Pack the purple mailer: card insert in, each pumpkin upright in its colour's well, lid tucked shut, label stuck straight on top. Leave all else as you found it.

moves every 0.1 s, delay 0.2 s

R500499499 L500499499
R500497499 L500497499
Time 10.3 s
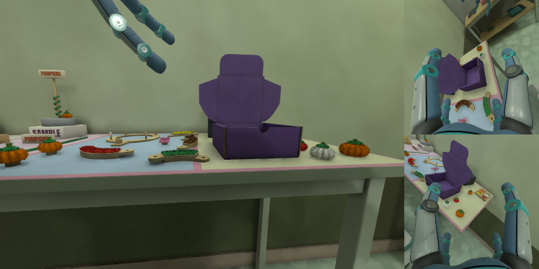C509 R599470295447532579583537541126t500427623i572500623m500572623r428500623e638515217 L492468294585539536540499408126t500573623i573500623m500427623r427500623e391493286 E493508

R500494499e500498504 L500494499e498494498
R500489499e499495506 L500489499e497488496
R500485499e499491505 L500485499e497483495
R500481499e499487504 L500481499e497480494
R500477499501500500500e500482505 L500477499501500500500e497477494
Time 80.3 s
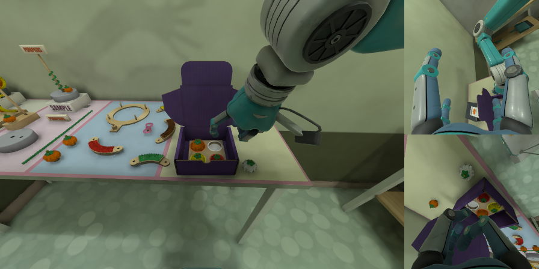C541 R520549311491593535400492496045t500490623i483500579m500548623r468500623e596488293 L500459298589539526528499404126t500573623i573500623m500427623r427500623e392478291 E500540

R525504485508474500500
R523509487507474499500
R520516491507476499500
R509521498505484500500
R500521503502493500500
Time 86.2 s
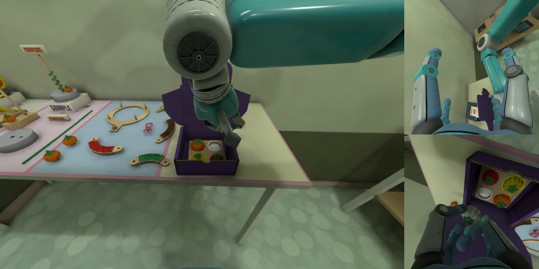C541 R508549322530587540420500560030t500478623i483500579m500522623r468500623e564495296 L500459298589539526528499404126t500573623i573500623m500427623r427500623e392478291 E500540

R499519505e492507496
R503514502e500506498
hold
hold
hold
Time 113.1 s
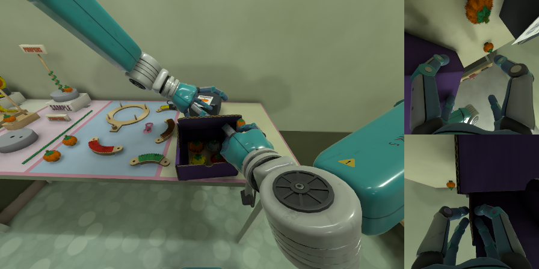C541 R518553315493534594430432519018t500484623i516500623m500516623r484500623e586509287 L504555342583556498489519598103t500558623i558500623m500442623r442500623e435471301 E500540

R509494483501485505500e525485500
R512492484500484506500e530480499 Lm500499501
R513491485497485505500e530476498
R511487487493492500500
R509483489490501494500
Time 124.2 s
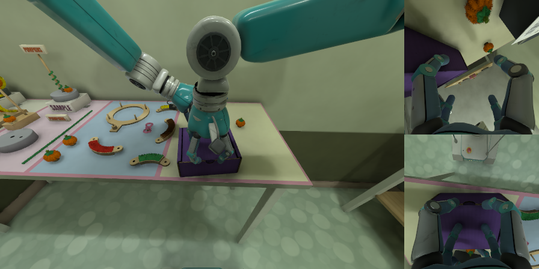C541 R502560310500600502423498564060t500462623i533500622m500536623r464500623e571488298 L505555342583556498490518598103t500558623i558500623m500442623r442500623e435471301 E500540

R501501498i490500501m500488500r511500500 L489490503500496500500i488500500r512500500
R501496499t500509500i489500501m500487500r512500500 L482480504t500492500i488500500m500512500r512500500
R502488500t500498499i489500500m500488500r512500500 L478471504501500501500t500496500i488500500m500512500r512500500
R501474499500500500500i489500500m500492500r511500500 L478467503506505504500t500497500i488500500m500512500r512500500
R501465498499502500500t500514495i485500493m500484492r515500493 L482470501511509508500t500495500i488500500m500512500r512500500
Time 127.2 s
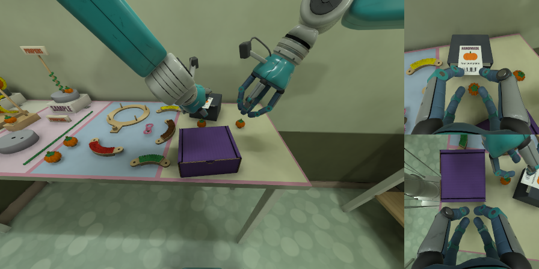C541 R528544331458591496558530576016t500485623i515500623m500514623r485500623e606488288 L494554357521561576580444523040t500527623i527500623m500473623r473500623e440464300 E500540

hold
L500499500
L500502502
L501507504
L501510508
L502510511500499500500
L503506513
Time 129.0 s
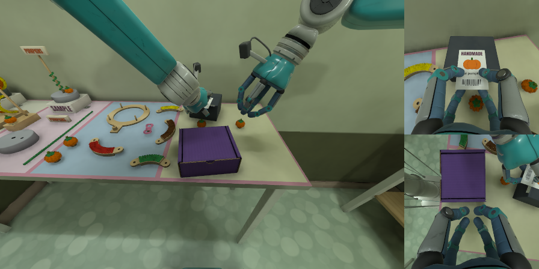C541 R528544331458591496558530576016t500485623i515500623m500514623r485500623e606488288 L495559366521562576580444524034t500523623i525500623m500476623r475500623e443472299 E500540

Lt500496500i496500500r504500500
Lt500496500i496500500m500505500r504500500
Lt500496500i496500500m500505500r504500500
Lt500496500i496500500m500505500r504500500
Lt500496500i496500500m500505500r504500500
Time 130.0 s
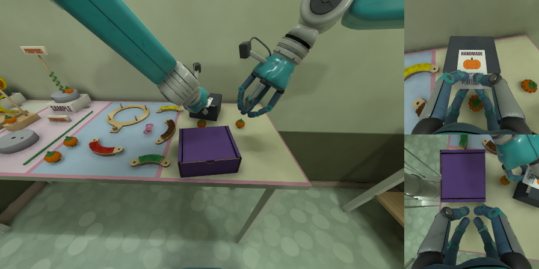C541 R528544331458591496558530576016t500485623i515500623m500514623r485500623e606488288 L495559366521562576580444524011t500512623i515500623m500488623r485500623e443472299 E500540

Lt500496500i495500500m500506500r505500500
Lt500501500i495500500m500506499r505500500
Lt500501500i500500499m500507499r505500500
Lt500496498i496500498m500506497r504500498
Lt500492497i491500495m500511494r508500495
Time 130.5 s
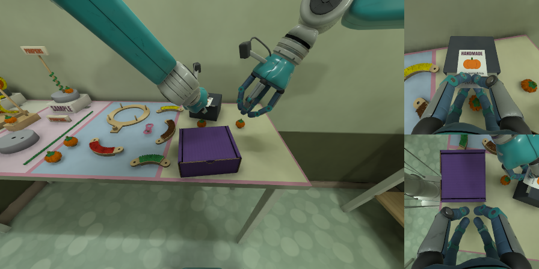C541 R528544331458591496558530576016t500485623i515500623m500514623r485500623e606488288 L495559366521561576580444523005t500510623i510500624m500492625r491500624e443472300 E500540

Lt500491496i488500494m500512492r509500494
hold
Lt500494496
Li490500495m500511494
hold
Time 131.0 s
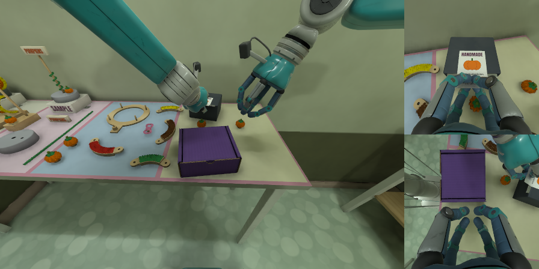C541 R528544331458591496558530576016t500485623i515500623m500514623r485500623e606488288 L495559367521561576580444523000t500507623i509500623m500493624r492500622e443472299 E500540

hold
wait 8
L500498499t500494497i490499494m500510494r508499495
L500496499i490499494r508499495
L500493499i490499494r507499496
L501490499i492499496m500509495r506499497
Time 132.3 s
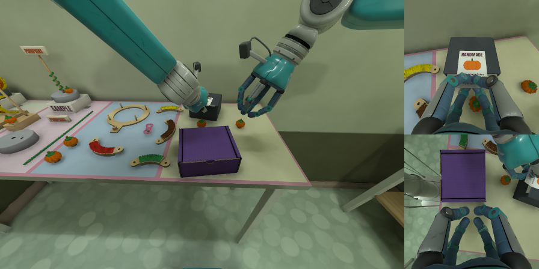C541 R528544331458591496558530576016t500485623i515500623m500514623r485500623e606488288 L495558367521561576580444523000t500507622i508500623m500493623r492500622e443471299 E500540

L501487500t500495498i493499497m500508496r505499498
L501486500t500496498i494499497m500507496r504499498e493493501
L500485502i494499497r505499497
L500485502i494499497m500508496r505499497
L501484501i494499497r505499497
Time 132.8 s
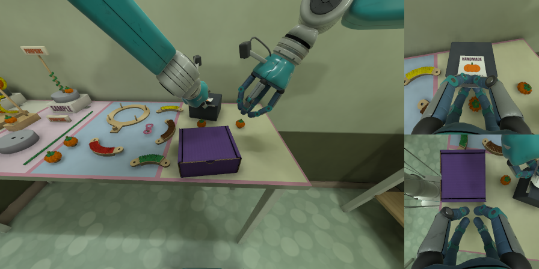C541 R528544331458591496558530576016t500485623i515500623m500514623r485500623e606489288 L496553367521562576580444524000t500507623i508500622m500493623r492500623e441468300 E500540

L501482500i494499497r505499498
L499481498i494499497r505499498
L498480494i494498497r505498498
L499479484501499500500i494498497r505498497e497479499
L501481474501497500500i494498497r505498497e500479498
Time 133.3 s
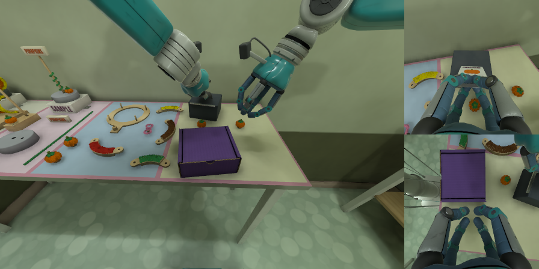C541 R528544331458591496558530576016t500485623i515500623m500514623r485500623e606489288 L496546368521562576580444524000t500507623i508500622m500493623r492500623e440462300 E500540

L503489461501493500500i494498497m499508496r505498497e505484497
L505498452501490500500i494498497m499508496r505498498e512493497
L506503447501489500500t500495497i494498496r505498497e518501497
L506503446502489500500t500494497i493498496m499509495r507498497e522504496
L505503446502489500500t500496498i494498497m499508496r505498497e525507495
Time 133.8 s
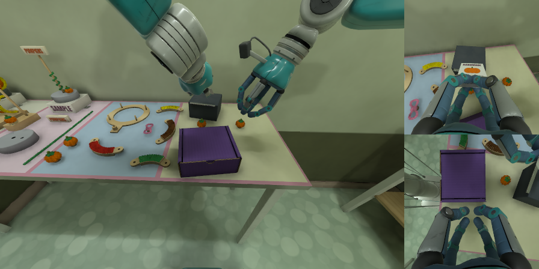C541 R528544331458591496558530576016t500485623i515500623m500514623r485500623e606488288 L497540349512560579576444531000t500507623i508500622m500493624r492500622e444453299 E500540

L505503448501489500500t500495498i493498497r506498497e524511495
L505505450501489500500t500496498i494498497m499508496r505498497e525515494
L505508455501490500500i494498497m499508496r505498498e525518493
L503511471501494500500i494498497m499508496r505498498e519517494
R497499499 L501512488i494498497m499508496r505498498
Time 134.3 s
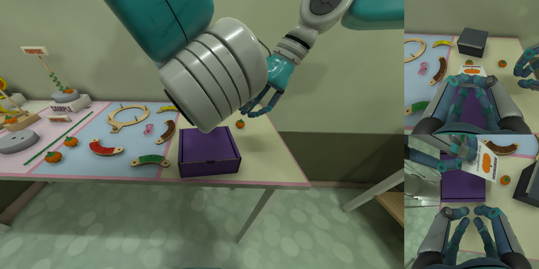C541 R528544331458591496558530576016t500485623i515500623m500514623r485500623e606489288 L499542324497558581569442543000t500507623i508500623m500493624r492500622e454458297 E500540

R485503498 L500507498i494498497m499508495r505498497
R474507497 L500502500i494498497m499508496r505498497
R480505497 Li494498497m499508496r505498497
Lt500495497i494498497m499508496r505498497
Li495498497m499508496r505498497
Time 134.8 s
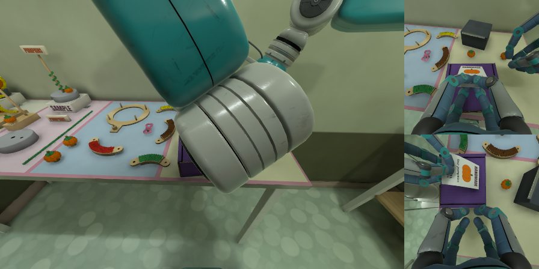C541 R522545330458591496558530576016t500485623i515500623m500514623r485500623e602490289 L500546316493557582567442546000t500507623i508500623m500493623r492500622e459462295 E500540

Li495498497m499508495r505498497
Li494498497m499508496r505498498
Li494498497m499508496r505498498
Li494498497m499508496r505498497
L501500502500499500500i495497497m498508496r506498497
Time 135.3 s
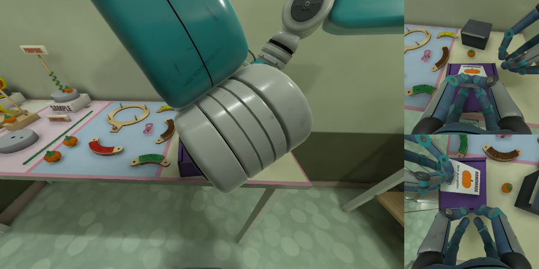C541 R520546330458591496558530576016t500485623i515500623m500514623r485500623e601490290 L500546316493557582567442546000t500507623i508500622m500493623r492500622e459462295 E500540

L501503504i495497497m498508496r505498497
L501507502i495497497m498508496r505498497
L500510499i495497498m498508496r505498498e497515501
L500510496i495497498m498508496r505498498
R498500499 L500510494i494497498m498508496r506498498
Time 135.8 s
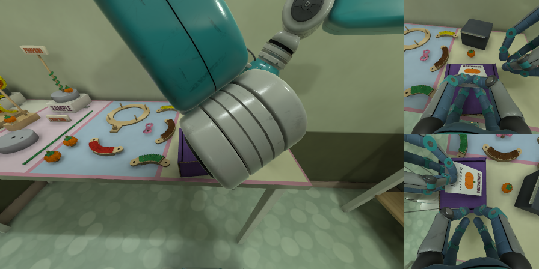C541 R520546330458591496558530576016t500485623i515500623m500514623r485500623e601490290 L500548318492557581567442547000t500507623i508500622m500493624r492500622e459464295 E500540

R493502499 L501509493i494497497m498508496r506498497
R485502498 L501509494i495497497m498508496r506498497e500515499
R475504497 L500509495i495497497m498508496r506498497e499516499
R468507496 L499509495i495497497m498508496r505498497
R467508497 L500507496i495497497m498508496r505498497
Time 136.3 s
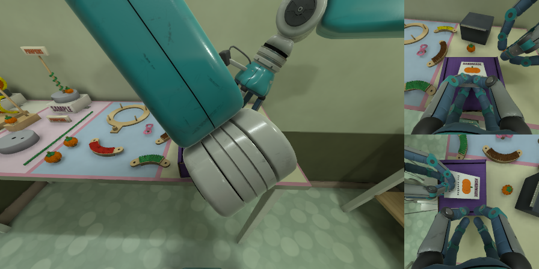C541 R516548329458591496558530576016t500485623i515500623m500514623r485500623e596492292 L500555315492557582567442547000t500507623i508500623m500493624r492500623e459474295 E500540

R470510497 L501505496i495497497m498508496r506498497
R478513497 L500502498i495497498m498508496r506498497
R486515497501499500500 L500500499t500496498i495497498m498508496r506498497
R492515498 Li495497498m498508496r506498497
R495512499 Li495497497m498508496r506498497
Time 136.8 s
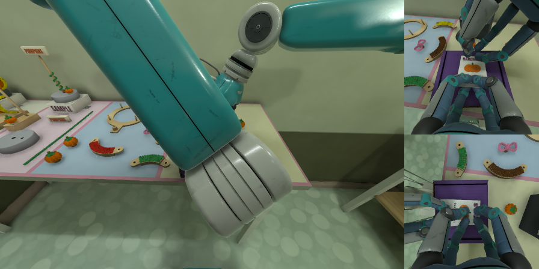C541 R502553328458591496558530576016t500485623i515500623m500514623r485500623e585496294 L501559314493557582567442547000t500507623i508500622m500493624r492500622e460476294 E500540

R497510499 Li495497497m498508496r506498497
R499507499 Li495497497m498508496r506498497
R500505500 Li495497498m498508496r506498497
R500503500m500501500 Li495497498m498508496r506498497
R500502499 Lt500495497i495497497m498508495r506500496
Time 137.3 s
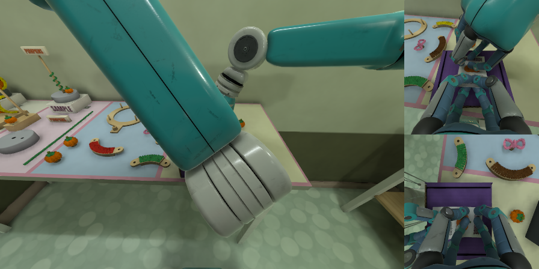C541 R499560328458591496557530577015t500485623i515500623m500514623r486500623e582499293 L501559314493557582567442547000t500507623i508500622m500493624r492500622e460476294 E500540

Li495497497m498508495
Rm500503501r498500501 Li495497497m498507496
Li495497497m498507496
Rm500504502r497500502 Li495497498m498507496
Li495497498m498507496
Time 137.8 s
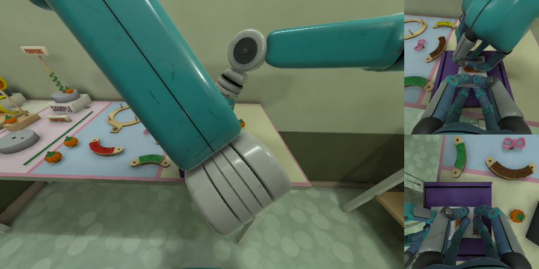C541 R499561328458591496557529577014t500485623i515500623m500513622r487500622e582500293 L501559314493557582567442547000t500507622i508500622m500493623r492500622e460476294 E500540

Rr496500502 Lt500496498i496497498m498506497r505500497
Rm500505502 Lt500499499i499499499m499502499r502500499
R500502499 Lt500501500i501500500m500499500r499500500
Rr495500502 Lt500502500i502500500m500498500r498500500
Rm500506503 Lt500503500i503500500m500496500r497500500
Lt500504500i504500500m500495500r496500500
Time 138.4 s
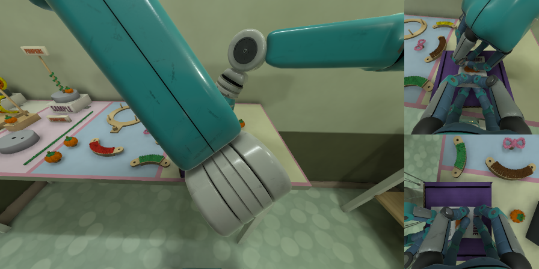C541 R499561328458591496557529577014t500485623i515500623m500513622r487500622e582500293 L501559314493557582567442547002t500508623i509500623m500493624r491500622e460476294 E500540

Rr494500503 Lt500506500i505500500m500491499r493500500
Rm500507503 Lm500490500r494500501
Lm500490500r497500501
Rr493500503 Li502500501
Rm500508503
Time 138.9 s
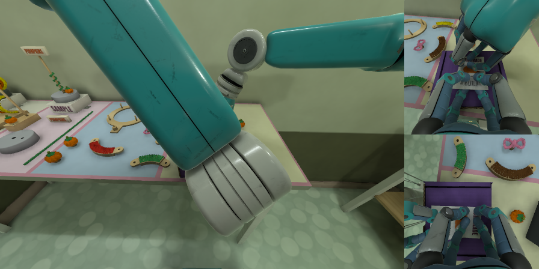C541 R499561328458591496557530577014t500485623i515500623m500513622r487500623e582500293 L501559314493557582567442547017t500515623i514500622m500484623r484500623e460476294 E500540

Lm500498500
Rr492500503 Lm500499500
Lm500500501
Rm500509504
Rr492500503 L500498496m500501500
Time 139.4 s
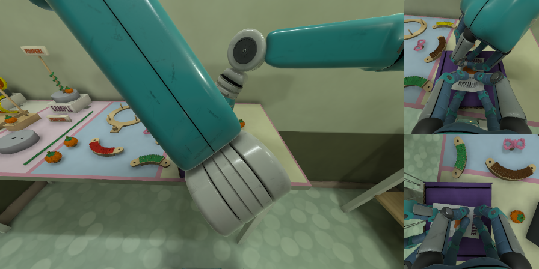C541 R499561328458591496557530577015t500485623i515500623m500513623r487500623e582500293 L501559314493557582567442547021t500515623i516500623m500481623r484500623e460476294 E500540

L500497494m500502500e499504500
Rm500510504r491500503 L501496489e498506500
L501495485m500503499
L501494483e500506499
L500493485e501503499
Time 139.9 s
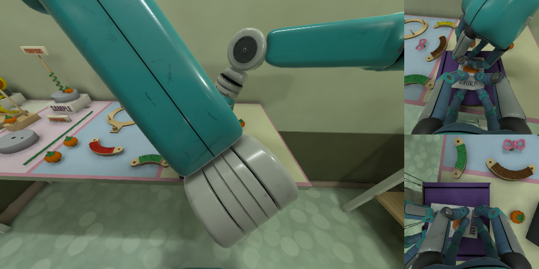C541 R499560328458591496557530577015t500485623i515500623m500514623r485500623e582499293 L501558311493557582567442547020t500515623i516500623m500482624r484500623e459477294 E500540

L495487486499500500500e501491501
Rm500510503 L487481486497500500500e494483505
Rr494500503 L476477489495500500500e481478510
R502502499 L467474493494500499500e471474512
R502497499 L459474498493500499500
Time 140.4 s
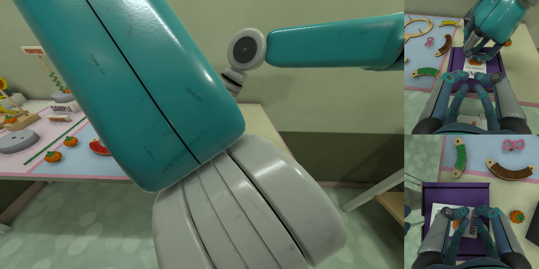C540 R498560328458591497557530577016t500485623i515500623m500514623r484500623e581499293 L497552303493560580567443548018t500515623i516500623m500484623r484500623e458474295 E500540

R502491498 L455475501492500499500
R502488494e507492502 L452475502492500500500
R501488488m500499500r503500499 L453476501493500500500
R501493484m500493498r505500498 L462480500494500500500e455471497
R501499484m500492497r506500497 L473485500496499500500e469479495
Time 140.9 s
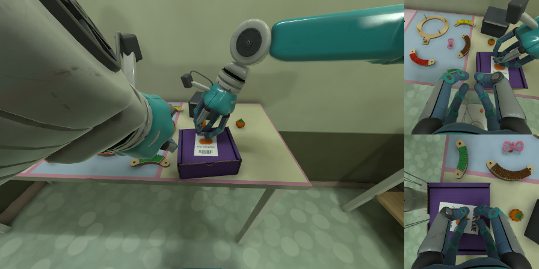C541 R499556326458591496557529577024t500485623i515500623m500523626r480500626e584497293 L471537302494571570566450556018t500515623i516500623m500484623r484500623e430455300 E500540

R501505489 L486492500e483488498
R501509495 L496497500
R500510498 L500499500500500500500
R500509498
R500504499
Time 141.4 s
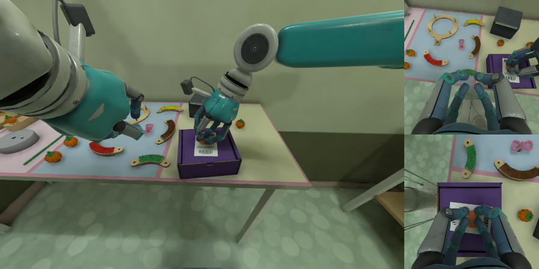C541 R500559321458591496557529577017t500485623i515500623m500515623r485500623e586498292 L464534302494574567565452559018t500515623i516500623m500484623r484500623e421449299 E500540

hold
R500495499r499500501
R500489498
R501486494m500501501
R502488488
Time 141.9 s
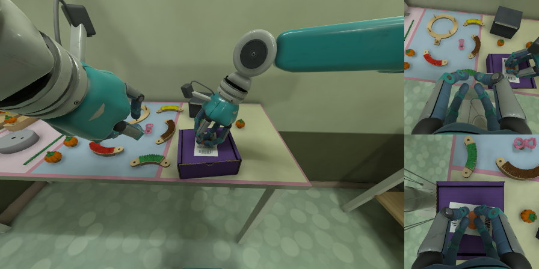C541 R500560321458591496557529577016t500485623i515500623m500514623r486500623e586499292 L464534302494574567565453559018t500515623i516500623m500484623r484500623e421449299 E500540

R502493485
R501499485
R500506488
R500509494
R500510498
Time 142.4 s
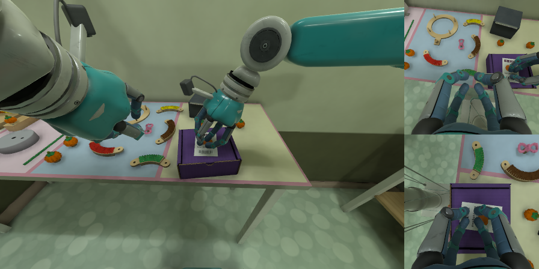C541 R500557315458591497557529577016t500485623i515500623m500515624r485500624e589498292 L464534302494574567565452559018t500515623i516500623m500484623r484500623e421449299 E500540

R500509499
hold
R500501499
hold
Rr499500500
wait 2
R500495499t500492500i508500500m500511501r490500501 Lt500509501i509500500m500492500r491500500
R502488499t500483500i517500500m500522500r479500500 Lt500518501i517500500m500483500r483500500
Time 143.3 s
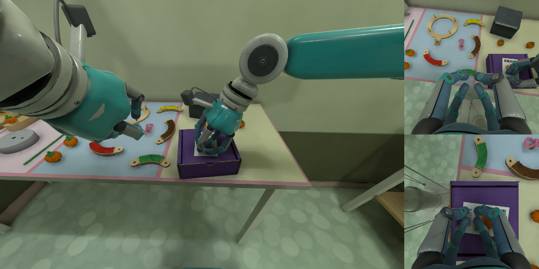C541 R500561314458591497557529577015t500485623i515500623m500513623r486500623e589501291 L464534302494574567565452559018t500515623i516500623m500484623r484500623e421449299 E500540

R508477501t500479500i521500500m500526499r477500500 Lt500520500i520500500m500480500r480500500
R517471502m500516500r484500500e517482502
R529470503m500507500r493500500e528480497 Lr492500500
R539472505r498500500e534481492
R543474506e536480489
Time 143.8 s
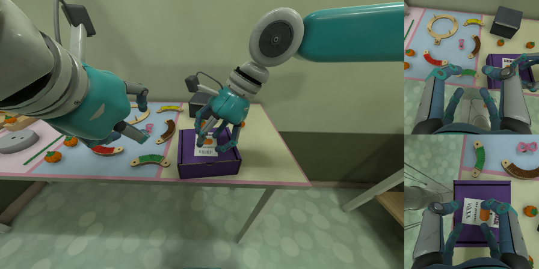C541 R505551315458591497557529577059t500464623i534500623m500537623r464500623e596494291 L464534302494574567565452559057t500536623i535500624m500465623r465500623e421449299 E500540

R543475505
R543474505499500500500
R542475505
R534480505
R524486503
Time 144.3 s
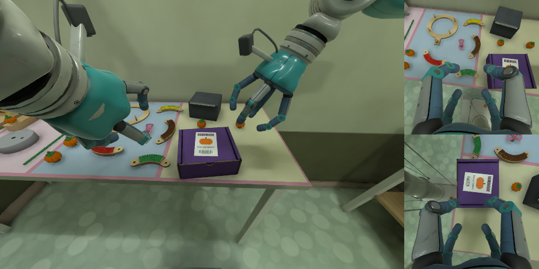C541 R526539318458591496557530576061t500463623i537500623m500537623r464500623e612485285 L464534302494574567565452559060t500537623i537500623m500463623r464500623e421449299 E500540

R512492501
R504496500
hold
hold
hold
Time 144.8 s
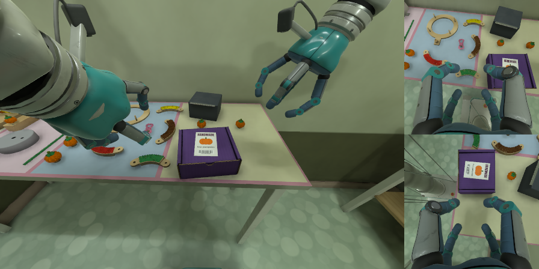C541 R538533319458591496557530576061t500463623i537500623m500537623r464500623e619481280 L464534302494574567565452559060t500537623i537500623m500463623r464500623e421449299 E500540

hold
hold
hold
hold
hold
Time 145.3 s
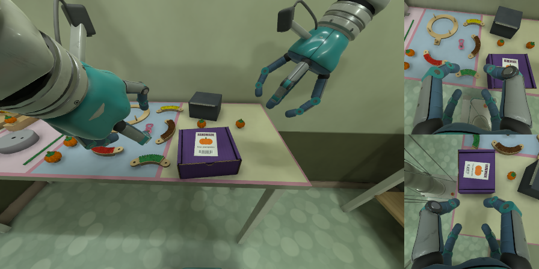C541 R537533320458591496557530576061t500463623i537500623m500537623r464500623e619481280 L464534302494574567565452559060t500537623i537500623m500463623r464500623e421449299 E500540

hold
hold
hold
hold
hold
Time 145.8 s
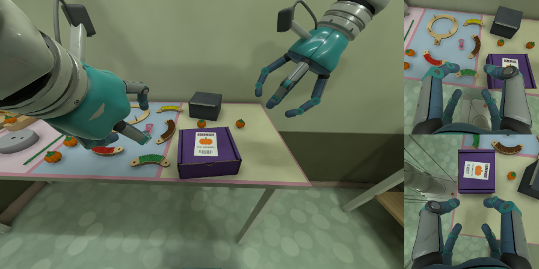C541 R537533320458591496557530576061t500463623i537500623m500537623r464500623e619481280 L464534302494574567565452559060t500537623i537500623m500463623r464500623e421449299 E500540

done
